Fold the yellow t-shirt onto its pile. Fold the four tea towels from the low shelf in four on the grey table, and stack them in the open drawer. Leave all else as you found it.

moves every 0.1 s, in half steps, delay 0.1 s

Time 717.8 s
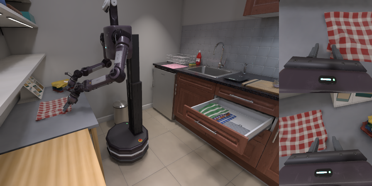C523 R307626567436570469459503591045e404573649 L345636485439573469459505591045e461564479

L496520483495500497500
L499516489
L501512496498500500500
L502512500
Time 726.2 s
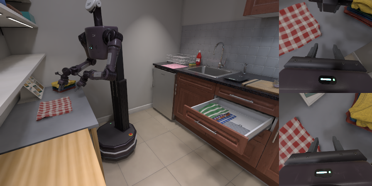C523 R291628573453588499503503600048e359566653 L332627572433574500503503600051e439573515

B509488521
B503495509
B498493511
B496484523
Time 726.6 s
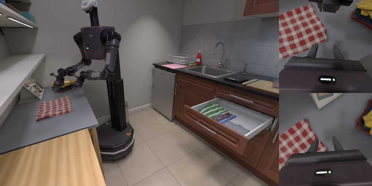C523 R287627565453588496497503600048e346566648 L328627566433574496497503600051e437573516

B495472539
R493504504 B494463552
B493456561
B493451567
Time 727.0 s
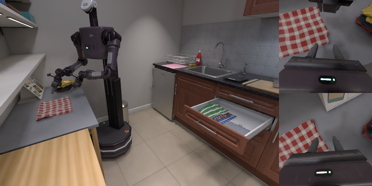C523 R282627558454588490484503599048e333566648 L322627565434574487484503599051e437573528

B493450569
B494452568
B494455564
B494460557
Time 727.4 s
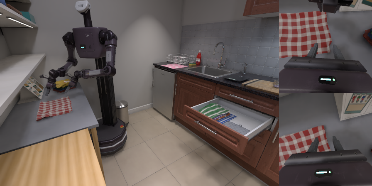C523 R274627546457588480463503593048e306566644 L312627561439574473463503593051e432573548

B495468546
B497478532
B498488518
hold
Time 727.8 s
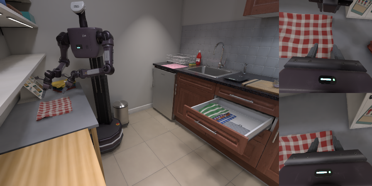C523 R271628537460588475452503588048e287566638 L307627557443574466452503587051e427573562

hold
hold
hold
hold
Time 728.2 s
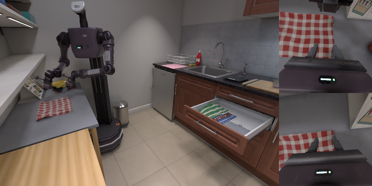C523 R272627537460588475451503587048e286566637 L308627557443574466451503587051e427573562

hold
hold
hold
R501514504500500500503 L501514504
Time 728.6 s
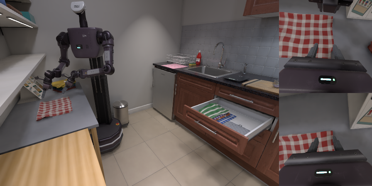C523 R271627537460588475452503587048e287566638 L307627557443574466451503587051e427573562

R497530505500500498500 L498530508
R496538507501502496500 L498540510500502498500
R496542509 L497542512500502498503
R496542507502500499500 L497544512500502498500
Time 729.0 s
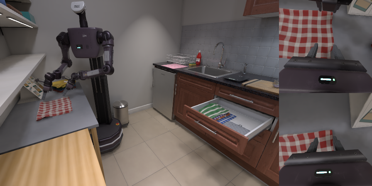C523 R270635538462589476452503588051e292568638 L307634558443575466452503588051e425574564

R496540507502500499500 L498542510
R497528503 L499530506
R500514502 L501516504
R501508502 L501508502
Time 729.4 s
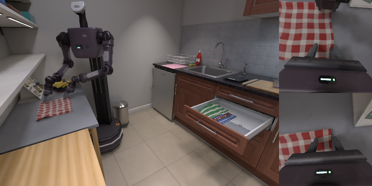C523 R269642539462590477452503588051e297570638 L305642560443575467453503588054e422574567

R501510502 L504508501
R502508500 L502508500
R502506500500500500494 L502508500500500500493
R504504499 L502504499
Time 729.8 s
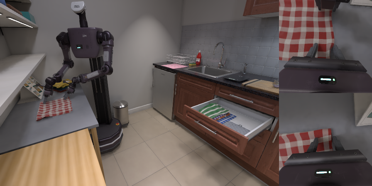C523 R269645539462590477452503588051e298570637 L306644560443575467453503588054e422575567

R504500499498500500489 L505502497500500500490
R505500497 L505502495
R502502499500500498494 L506502493
R503500497 L505502497498500500490
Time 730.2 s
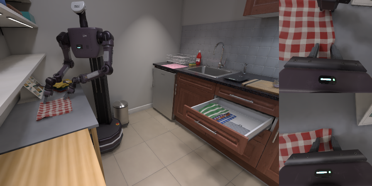C523 R270645538463590476452504588034e298570637 L306644559443575467453503588044e422575567

R502500499500500500494 L505502495499500498490
R503502497 L504502499500500498495
R502500499498500500495 L505502497498500500490
R505500497 L505502497
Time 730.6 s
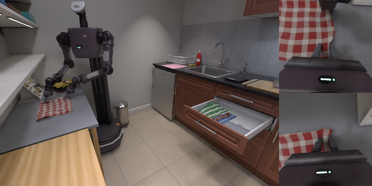C523 R270645537463590475452505588023e299571636 L307644558444575466452505588025e422574567

R505502497498500500494 L505502497499500498493
R503502497498500500500 L505502495499500498500
R502500499496500499494 L505502497497500497495
R503502497495500497500 L505502495497500497500
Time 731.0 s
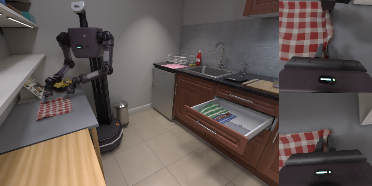C523 R271645536464589474453507588012e300571636 L307644557444575464453507588013e422574566

R505502497495500497496 L505502497495500497496
R505500495493500496500 L505502495493500496500
R505500495491500496495 L505502495491500496500
R506502493493500496495 L508502494491500496500
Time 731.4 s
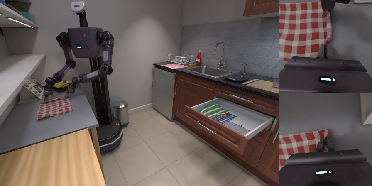C523 R271645536466589470453512588005e303571637 L307644556446575461453511588008e421574566

L508504494495500497500e492496490
R506502493496498499500
hold
hold
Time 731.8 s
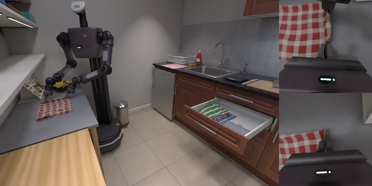C523 R271645536467589467453515587004e305571638 L308644556447574459453515587008e420573564

R503502495
R503498495500500500500 L505500495
R504488493502500500500 L506490493502500499500
R504476493503500503500 L506478493504500501500
R505466495505500503500 L505468495505500503495
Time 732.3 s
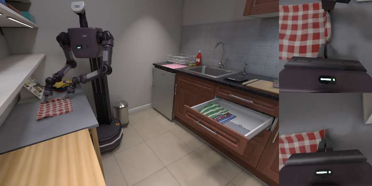C523 R271644535467589468453514587004e305571638 L308643555447575460453514587007e421573564

R507462498507500504500 L505464495507500504500
R506462493507500506500 L506462493507500506500
R507466489508500508500 L509466490507500506500
R510468486508500508500 L510468486509500506500
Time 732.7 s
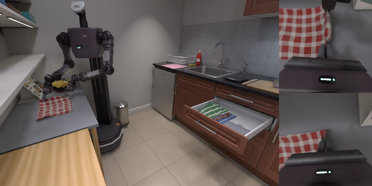C523 R272636533464589472453508588004e298571636 L309636553445575463453508588007e426573563

R510470486506500508500 L510470486509500506500
R509476488505500505500 L509476488507500506500
R508482494505500503500 L508484494
L504492499501500502500
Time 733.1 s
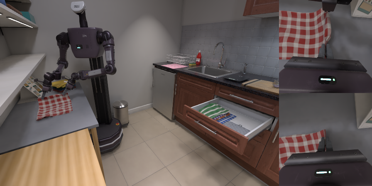C523 R274630530459588477452501588004e285569628 L311630550441574468453501588004e432573563

R502496500500500502500
hold
hold
L502498500
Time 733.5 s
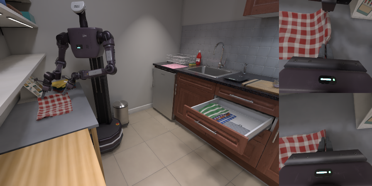C523 R274629530458588478453500588004e282568627 L311629550441574468453500588004e433573563

R505496495 L505494495
R509490490 L509490490
R513484481 L513486481
R517480473 L515482475
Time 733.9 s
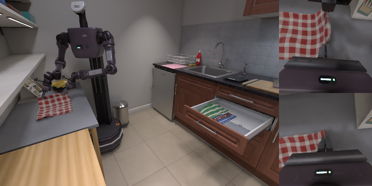C523 R275628528458588478453500588004e281568625 L312628548441574468453500588004e434573563

R520480468500500502500 L519480468500500502500e519492488
R522480462 L522480462e524490487
R522482460500500502500 L522482460500500502500e523492491
R527486459 L524488461
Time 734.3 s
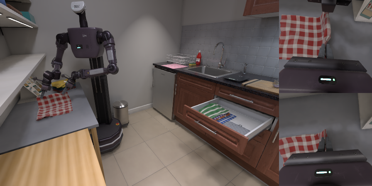C523 R279624521457588477452500588004e276568615 L316624541440574468453500588004e438571561

R525490459 L524490461
R527492457 L525492459
R527494459 L525494457
R527494457 L523496458
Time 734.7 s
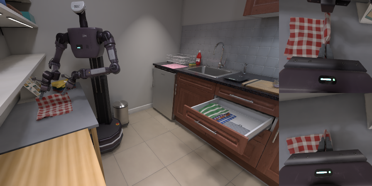C523 R285622511457587477453499588004e276568604 L321622532440573468453500588004e443569560

R525498457 L525500459
R525502459 L525504459
R526508461 L523510458
R527514459500500498500 L522516460500500498500
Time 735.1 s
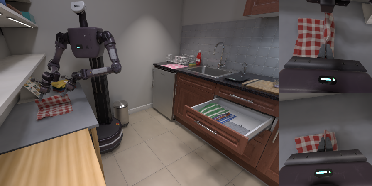C523 R290622501457587478453499588004e281570594 L326622522440573468453500588004e446568558

R524520461 L522520462
R522522462499500498500 L522522462e501492486
R521524466499500498500 L521524466502500499500e500492485
R519526468500500498500 L518526469e497494489
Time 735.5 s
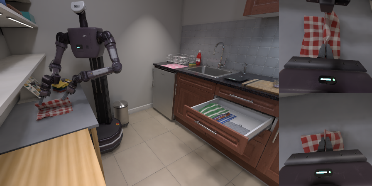C523 R295627492458588478453500588004e289571587 L331626513441574468453500588004e447566556

R518528471501500496500 L515530473
R517528475501500496500 L515530475
R513526481 L511526480500500498500
R510524486500498498500 L510524486
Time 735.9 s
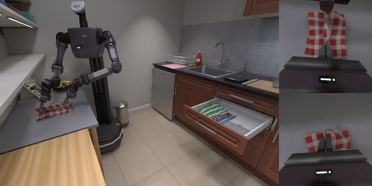C523 R299634485460589479453500588004e298572581 L335633506441575469453500588004e447566555

R507518489 L507518489
R505510495 L506512493
R502504499
hold
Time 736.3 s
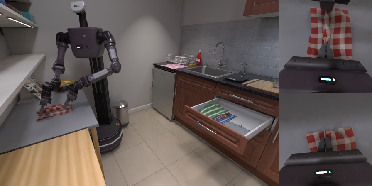C523 R301638482461590479452500588004e302572579 L336638503442575469453500588004e445566554

hold
hold
L500500502
hold
R499498504
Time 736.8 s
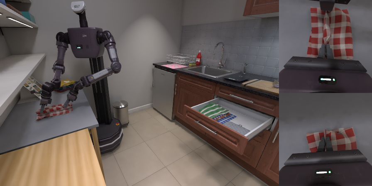C523 R301638482461590479452500588004e302572578 L336638503442575469453500588004e445566554

hold
R500498502
hold
hold
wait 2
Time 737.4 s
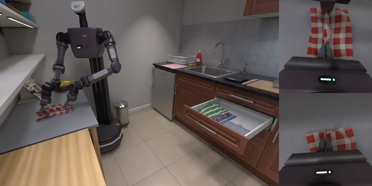C523 R301638482461590479452500588004e302572579 L336638503442575469453500588004e445566554

R503502497 L503502497
R506504491 L506504493
R507504489 L506504491
R507504489500500500506 L509506490500500500510
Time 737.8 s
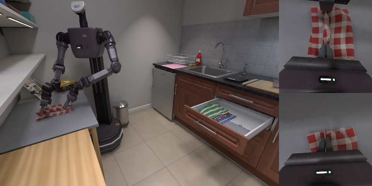C523 R302639481461590479452500588004e303572577 L337639502442575469453500588004e445566554

R506502491 L507502489500500500506
R506498493500500500517 L506498491500500500517
R504496491 L506498491
R504498491500502500516 L506500491500500500522
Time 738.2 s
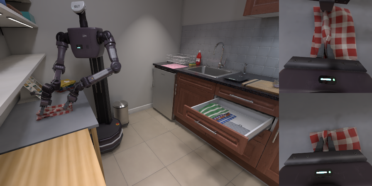C523 R303640478461590479452500588021e305571575 L338639499442575469453500588010e445565553

R506498491 L506500491
R508498494500500500511 L506498491500500500518
R506498493 L504498491
R504498491 L504498493
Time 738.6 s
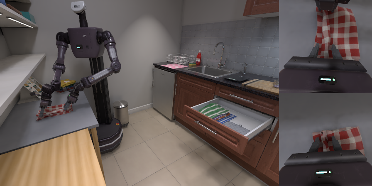C523 R304640476461590480453499588042e307570572 L339639497442575469453500588042e445565553

R504498491 L506500493
R506500491 L507500489
R507500489 L507500487
R507500487 L507500487
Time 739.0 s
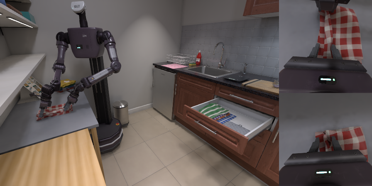C523 R306640474461590480453499588042e308569569 L341639494442575469453500588042e445564552

R509500488 L509502488
R510500486 L510502486
R508500485 L510502484
R507500487 L508500485
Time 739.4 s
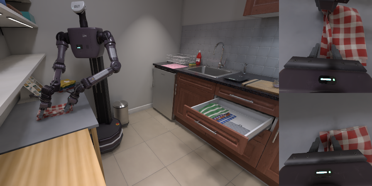C523 R307641470461590480453499588042e311567566 L343640491442575469453500588042e445564551

R507500489 L505500489
R505500495 L503500495
R502498499 L502500499
hold
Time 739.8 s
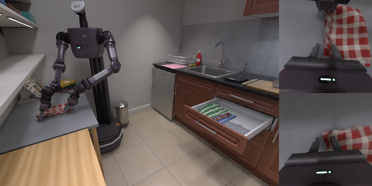C523 R309641468461590480453499588042e314565563 L344641488442575469453499588042e445563550

hold
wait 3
L499498504
hold
hold
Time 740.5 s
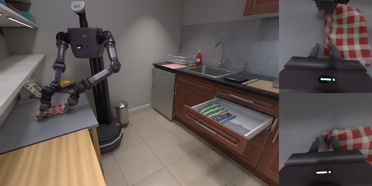C523 R309641468461590480453499588042e314564562 L344641488442575469453500588042e445563550

hold
R503498497 L505500495
R507500489 L511502488
R508500485 L513502483
R508500485 L513502483
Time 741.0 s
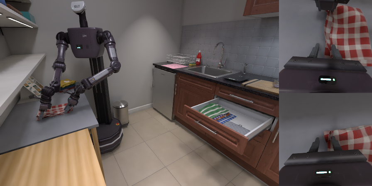C523 R310641466461590480453499588042e315563561 L345641487442575469453500588042e445563550

R509500488 L512502486
R506498491 L509502488
hold
L502498500
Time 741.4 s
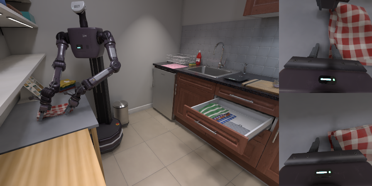C523 R311642463461590480453499588042e318559556 L348642483442575469453500588042e445562548

hold
hold
hold
L500498502
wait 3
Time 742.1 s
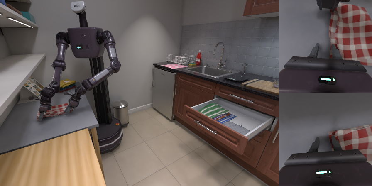C523 R311642463461590480453499588042e318559556 L348642483442575469453500588042e445562548

R500490502 L500492500
R500482502 L502484499
R500474500 L502474499
R502468500 L500468500
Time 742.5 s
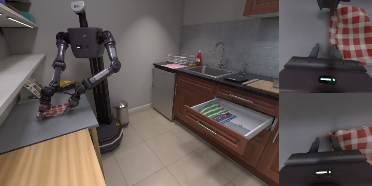C523 R311640462461590480453499588042e318560557 L348640483442575469453500588042e445562548

R499462504 L500464502
R493462511500500500503 L496464507e510490492
R485464527 L484464523e507494496
R479468544 L474466539500500500503e503502503
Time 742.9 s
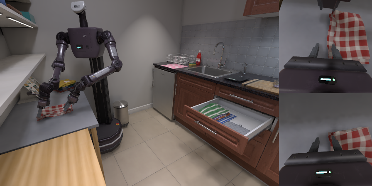C523 R311632463461590479453500588042e314562559 L348632484442575469453500588042e448560547

R474476553 L469474550e498506508
R474486555500500500504 L468484552500500500504
R474494553 L469492550
R475498549500500500505 L472496546500500498504
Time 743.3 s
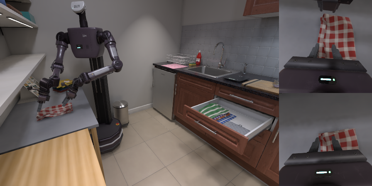C523 R305628475461590479452500588042e304568569 L341627494442575469453499588046e449561549

R476500547 L474498547
R475500549500500500506 L474500547500500498500
R475498549 L472500546
R475498549 L471498548
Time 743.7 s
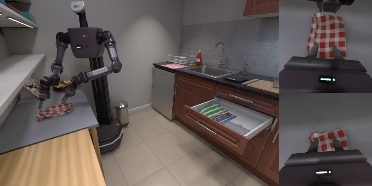C523 R300628485462590479452500588048e297572580 L334627504443576470453500588047e447564552

R475500551502502499500 L471498550500500498503
R473500551 L473500549
R476498546 L477500544
R482498537500500500500 L482498537
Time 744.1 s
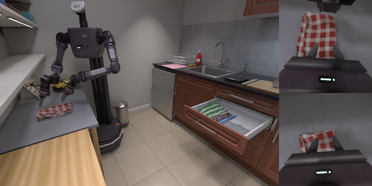C523 R294628496462590480453500588048e291573590 L328627514444577470453500588050e444566554

R487498528 L487498528500500498500e490502498
R491500518 L491500518
R496500509 L496498507
hold
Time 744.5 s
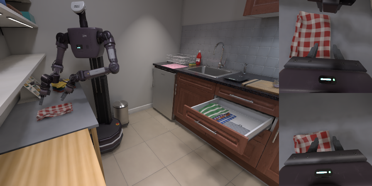C523 R291628501462590480453500588048e288573596 L325627519445578470453500588050e441567555

hold
R501498502
hold
R503498503
L503500503
hold
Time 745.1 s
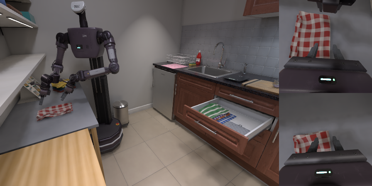C523 R291628501462590480453500588048e288573596 L325627519445578470453500588050e441567555

R502498500
hold
hold
R501514502499500498500 L501512504498500500500
R503528505497500497500 L500528506496500499497
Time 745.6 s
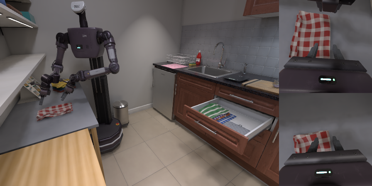C523 R291628501462590480453500588048e288573596 L325627520445578470453500588050e442567555

R502536509495500497500e525510523 L500536508494500499500
R500540506493500496497 L501540511493500496500
R500542506493500494500 L501542511493500496500
R502538507495500495500 L499538510494500499500
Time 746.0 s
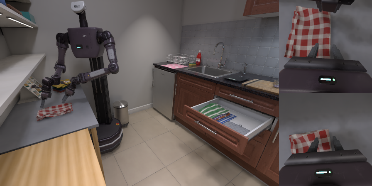C523 R291636502465591477453504588048e294575601 L325635521446578467453505588047e440568556

R503528505 L500526506496500499500
R502514500 L501516502
R500508500 L501510502
R500508500 L501510502
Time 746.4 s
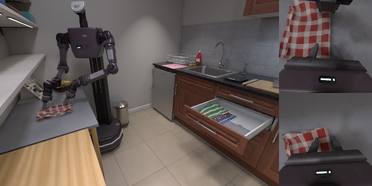C523 R291643503467591475453507588045e298577603 L325642522447577465453508588047e438569557

R501508502 L501510502
R501506502498500500495 L501506502500500500494
R502504500 L502502500
R502502499498500500490 L502502499498500500489
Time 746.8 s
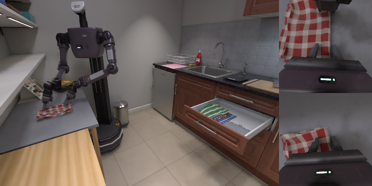C523 R291644503467591475453508588045e299577603 L325644522447577465453508588047e437569557

R505502497 L505502497
R505502495498498500485 L505502495499500498484
R506500493496498499500 L504502493497500497500
R503500497497500497494 L503502497497500497495
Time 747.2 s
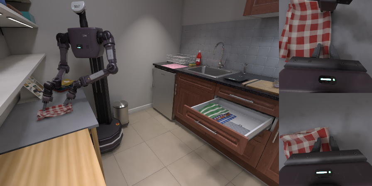C523 R291645502468591474453509588031e300577603 L325644522447577464453509588031e437569557

R503500497495500497500 L505502495497500497500
R503500497494500499495 L505502495497500497494
R503502495494500499500 L506502493495498497500
R503502495495500497494 L505502495495500497494
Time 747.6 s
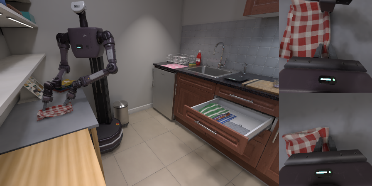C523 R292644502469591471453512587021e301577604 L325644521448577462453512588021e437569556

R504502493493500496500 L505502495495500497500
R504500493491500496494 L506502493493500496494
R504502493 L506502493493500496500
R504502493496500499495 L507502496497498497496
